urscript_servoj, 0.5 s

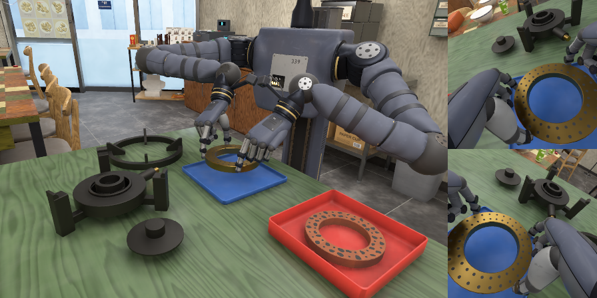R joints 86 35 -95 133 42 -85 115, 438 -30 865, 5 29 -96, 99 -13 1, 55, tips 2 1 123, 11 98 123, 6 44 66, -9 41 58, -21 40 53. L joints 51 42 -56 134 40 -87 77, 448 77 866, 0 -29 -96, -100 5 -1, 51, tips 5 -4 123, 11 -96 124, 6 -44 66, -10 -41 58, -21 -39 52. Torso joints 583. Camera 1037 434 1194, -74 -55 -40, -61 80 2
servoj([1.5061, 0.6043, -1.6510, 2.3280, 0.7417, -1.4821, 2.0113]) # right
rq_move(109) # right
set_thumb([0.002, 0.001, 0.123]) # right
set_index([0.011, 0.098, 0.123]) # right
set_middle([0.006, 0.044, 0.066]) # right
set_ring([-0.009, 0.041, 0.058]) # right
set_little([-0.021, 0.040, 0.053]) # right
servoj([0.8942, 0.7378, -0.9774, 2.3454, 0.6955, -1.5257, 1.3373]) # left
rq_move(119) # left
set_thumb([0.005, -0.004, 0.123]) # left
set_index([0.011, -0.096, 0.124]) # left
set_middle([0.006, -0.044, 0.066]) # left
set_ring([-0.010, -0.041, 0.058]) # left
set_little([-0.021, -0.039, 0.052]) # left
set_torso([0.583])

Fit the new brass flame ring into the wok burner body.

servoj([1.6453, 0.6694, -1.5215, 2.1750, 0.9816, -1.3926, 1.7824]) # right
rq_move(149) # right
set_thumb([0.015, 0.015, 0.125]) # right
set_index([0.015, 0.081, 0.126]) # right
set_middle([0.006, 0.044, 0.063]) # right
set_ring([-0.011, 0.042, 0.057]) # right
set_little([-0.021, 0.041, 0.051]) # right
servoj([1.1255, 0.5608, -0.9286, 2.1046, 0.8773, -1.5792, 1.2288]) # left
rq_move(158) # left
set_thumb([0.015, -0.015, 0.124]) # left
set_index([0.015, -0.080, 0.126]) # left
set_middle([0.006, -0.045, 0.063]) # left
set_ring([-0.011, -0.042, 0.056]) # left
set_little([-0.021, -0.041, 0.051]) # left
set_torso([0.582])
